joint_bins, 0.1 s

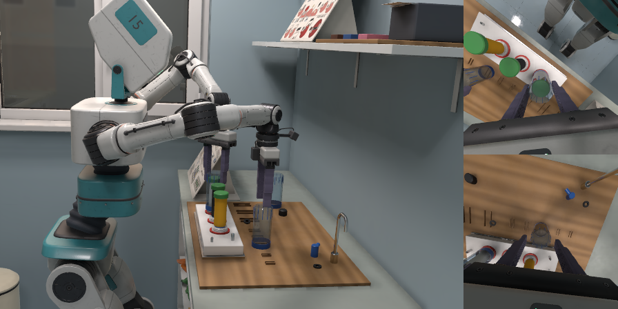R joints 112 32 -107 85 -71 87 -135, 514 -169 163, 0 0 -100, 8 -100 0, 72. L joints 133 11 -119 103 -49 67 119, 379 19 172, 0 0 -100, -73 68 0, 57. Torso joints 326. Base. Camera 252 -1618 619, 11 97 -22, 99 -10 5

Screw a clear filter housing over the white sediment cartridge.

128 128 128 128 128 128 128 143 122 131 135 127 121 134 92 99 128 128 128 128
